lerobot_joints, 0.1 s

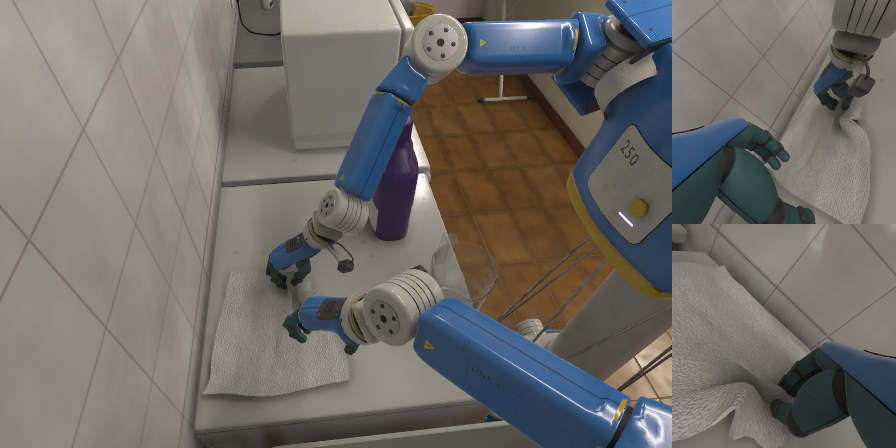R joints 93 26 -120 71 61 -38 95, 697 -53 18, 1 0 -100, 100 -5 1, 3, tips 17 45 120, 21 62 125, 5 62 124. L joints 76 63 -79 98 72 -45 33, 639 148 148, 1 0 -100, -88 47 -1, 60, tips 15 -9 124, 21 -84 125, 4 -84 125. Torso joints 653. Base. Camera 653 447 763, -7 -66 -75, -99 10 0
{"right_j1.pos": 93.0, "right_j2.pos": 26.5, "right_j3.pos": -120.2, "right_j4.pos": 71.5, "right_j5.pos": 61.5, "right_j6.pos": -37.9, "right_j7.pos": 94.9, "right_grip.pos": 3, "right_thumb_x.pos": 17.0, "right_thumb_y.pos": 44.9, "right_thumb_z.pos": 120.4, "right_index_x.pos": 20.5, "right_index_y.pos": 62.5, "right_index_z.pos": 124.7, "right_middle_x.pos": 4.5, "right_middle_y.pos": 62.4, "right_middle_z.pos": 124.4, "left_j1.pos": 76.0, "left_j2.pos": 62.6, "left_j3.pos": -79.5, "left_j4.pos": 98.3, "left_j5.pos": 71.6, "left_j6.pos": -44.9, "left_j7.pos": 32.5, "left_grip.pos": 62, "left_thumb_x.pos": 15.3, "left_thumb_y.pos": -9.4, "left_thumb_z.pos": 124.3, "left_index_x.pos": 21.1, "left_index_y.pos": -83.7, "left_index_z.pos": 125.1, "left_middle_x.pos": 4.0, "left_middle_y.pos": -84.4, "left_middle_z.pos": 125.1, "t1.pos": 652.9, "forward.pos": 0.0, "left.pos": 0.0, "turn_left.pos": 0.0}

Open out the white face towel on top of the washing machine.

{"right_j1.pos": 93.4, "right_j2.pos": 26.9, "right_j3.pos": -120.0, "right_j4.pos": 72.1, "right_j5.pos": 61.9, "right_j6.pos": -38.2, "right_j7.pos": 94.6, "right_grip.pos": 0, "right_thumb_x.pos": 18.5, "right_thumb_y.pos": 61.9, "right_thumb_z.pos": 112.9, "right_index_x.pos": 20.5, "right_index_y.pos": 45.0, "right_index_z.pos": 118.7, "right_middle_x.pos": 4.5, "right_middle_y.pos": 55.4, "right_middle_z.pos": 121.9, "left_j1.pos": 76.1, "left_j2.pos": 62.4, "left_j3.pos": -79.5, "left_j4.pos": 98.0, "left_j5.pos": 71.8, "left_j6.pos": -44.9, "left_j7.pos": 32.4, "left_grip.pos": 62, "left_thumb_x.pos": 15.3, "left_thumb_y.pos": -9.3, "left_thumb_z.pos": 124.3, "left_index_x.pos": 21.1, "left_index_y.pos": -83.9, "left_index_z.pos": 125.0, "left_middle_x.pos": 4.1, "left_middle_y.pos": -84.6, "left_middle_z.pos": 125.1, "t1.pos": 652.7, "forward.pos": 0.0, "left.pos": -0.1, "turn_left.pos": 0.0}
